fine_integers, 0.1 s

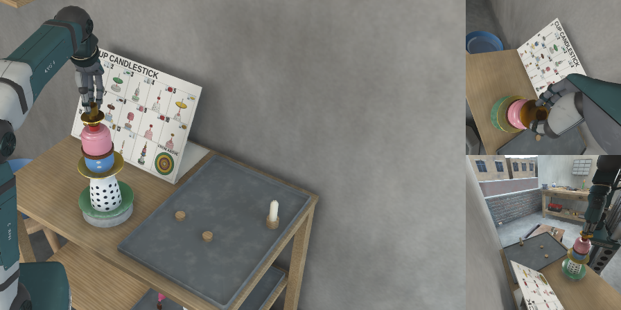R 197 472 354, -4 -33 -94, 20 92 -33, 26, tips 15 26 124, 24 66 125, 6 67 125. Base. Camera 422 -650 1121, 8 76 -64, 100 -9 3
19684,47159,35391,-3280,-30748,5308,2572,1460,2590,12427,2416,6587,12457,604,6738,12481,0,0,0

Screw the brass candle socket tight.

19898,46977,35385,-9708,-27200,4099,1127,1590,3830,12192,2368,6243,12381,626,6112,12293,1,1,-2
